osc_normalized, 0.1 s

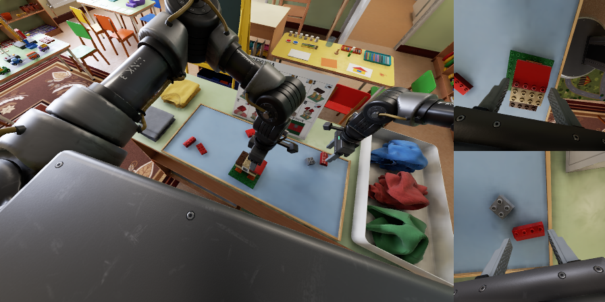R 584 -304 73, 0 0 -100, 100 -3 0, 63. L 405 -3 150, 0 0 -100, -97 23 0, 68. Base. Camera 128 22 666, 47 16 -87, 33 -95 0

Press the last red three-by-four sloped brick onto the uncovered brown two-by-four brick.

[0.000, 0.000, 0.000, 0.000, 0.000, 0.000, -0.14, 0.071, 0.015, 0.025, 0.000, 0.002, -0.053, -0.24, 0.000, 0.000, 0.000]
